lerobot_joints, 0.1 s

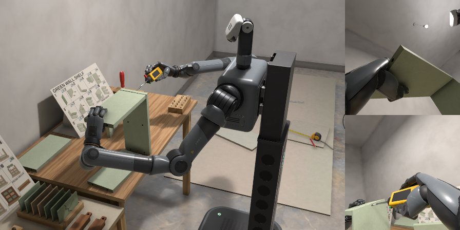R joints 14 72 -22 135 105 5 16, 518 -71 338, 18 95 -23, 79 0 62, 36, tips 17 23 123, 26 74 125, 6 78 125, -15 73 121. L joints 21 32 34 73 143 -92 -65, 549 355 330, 29 -96 -2, 0 2 -100, 11, tips 17 -31 123, 25 -59 124, 6 -59 124, -14 -59 121. Torso joints 618. Base. Camera -268 1525 1092, 35 -80 -48, -92 -39 -1
{"right_j1.pos": 13.5, "right_j2.pos": 72.0, "right_j3.pos": -22.1, "right_j4.pos": 135.4, "right_j5.pos": 104.7, "right_j6.pos": 5.4, "right_j7.pos": 16.5, "right_grip.pos": 38, "right_thumb_x.pos": 16.5, "right_thumb_y.pos": 23.2, "right_thumb_z.pos": 123.2, "right_index_x.pos": 25.9, "right_index_y.pos": 73.5, "right_index_z.pos": 124.9, "right_middle_x.pos": 5.6, "right_middle_y.pos": 78.5, "right_middle_z.pos": 124.5, "right_ring_x.pos": -14.9, "right_ring_y.pos": 72.9, "right_ring_z.pos": 121.0, "left_j1.pos": 21.5, "left_j2.pos": 32.0, "left_j3.pos": 34.0, "left_j4.pos": 73.0, "left_j5.pos": 143.3, "left_j6.pos": -91.7, "left_j7.pos": -65.1, "left_grip.pos": 11, "left_thumb_x.pos": 16.7, "left_thumb_y.pos": -31.5, "left_thumb_z.pos": 122.9, "left_index_x.pos": 24.6, "left_index_y.pos": -58.7, "left_index_z.pos": 123.9, "left_middle_x.pos": 5.6, "left_middle_y.pos": -59.3, "left_middle_z.pos": 123.9, "left_ring_x.pos": -13.7, "left_ring_y.pos": -59.3, "left_ring_z.pos": 120.8, "t1.pos": 617.8, "forward.pos": 0.0, "left.pos": 0.0, "turn_left.pos": 0.0}

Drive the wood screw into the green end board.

{"right_j1.pos": 13.0, "right_j2.pos": 71.7, "right_j3.pos": -21.7, "right_j4.pos": 135.5, "right_j5.pos": 104.2, "right_j6.pos": 5.1, "right_j7.pos": 16.7, "right_grip.pos": 23, "right_thumb_x.pos": 25.1, "right_thumb_y.pos": 76.4, "right_thumb_z.pos": 91.7, "right_index_x.pos": 22.0, "right_index_y.pos": 35.7, "right_index_z.pos": 109.0, "right_middle_x.pos": 6.6, "right_middle_y.pos": 57.7, "right_middle_z.pos": 117.6, "right_ring_x.pos": -18.0, "right_ring_y.pos": 70.4, "right_ring_z.pos": 121.3, "left_j1.pos": 21.2, "left_j2.pos": 31.8, "left_j3.pos": 34.1, "left_j4.pos": 73.6, "left_j5.pos": 143.5, "left_j6.pos": -91.2, "left_j7.pos": -65.0, "left_grip.pos": 0, "left_thumb_x.pos": 27.4, "left_thumb_y.pos": -83.5, "left_thumb_z.pos": 87.3, "left_index_x.pos": 21.7, "left_index_y.pos": -27.9, "left_index_z.pos": 106.2, "left_middle_x.pos": 5.6, "left_middle_y.pos": -42.4, "left_middle_z.pos": 114.9, "left_ring_x.pos": -12.8, "left_ring_y.pos": -50.9, "left_ring_z.pos": 117.4, "t1.pos": 618.0, "forward.pos": 0.0, "left.pos": 0.0, "turn_left.pos": 0.0}
